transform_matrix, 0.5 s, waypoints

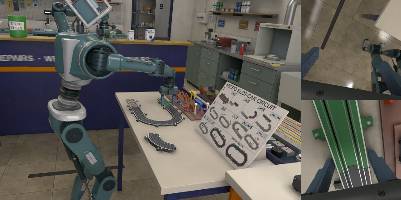R 579 -47 6, 0 1 -100, 97 -25 0, 62. L 326 445 320, 0 0 -100, 0 -100 0, 110. Base. Camera -359 -1364 581, 49 81 -33, 86 -50 6
right matrix: 0.252 0.968 0.000 0.579 0.968 -0.252 0.008 -0.047 0.008 -0.002 -1.000 0.006; gripper: 0.062
left matrix: 1.000 0.002 0.002 0.326 0.002 -1.000 0.000 0.445 0.002 0.000 -1.000 0.320; gripper: 0.110
base: 0.000 0.000 0.000

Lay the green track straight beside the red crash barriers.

right matrix: 0.263 0.965 0.003 0.578 0.965 -0.263 0.007 -0.049 0.008 0.001 -1.000 0.032; gripper: 0.067
left matrix: 1.000 0.002 0.001 0.326 0.002 -1.000 0.000 0.445 0.001 0.000 -1.000 0.319
